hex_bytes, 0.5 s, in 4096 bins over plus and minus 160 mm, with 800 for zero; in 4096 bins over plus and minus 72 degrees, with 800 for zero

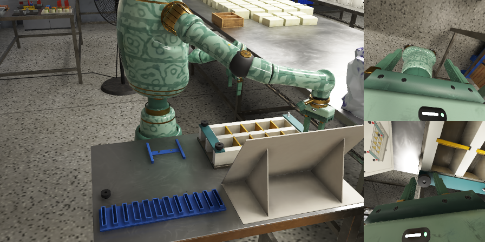R 495 656 1134, 0 100 0, -63 0 78, 44. L 278 709 1691, 0 100 0, 25 0 -97, 110. Base. Camera 1545, 0 47 88, 100 -1 0

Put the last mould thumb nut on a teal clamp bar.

8008056BD8008008009A3800800800800800800000800800800
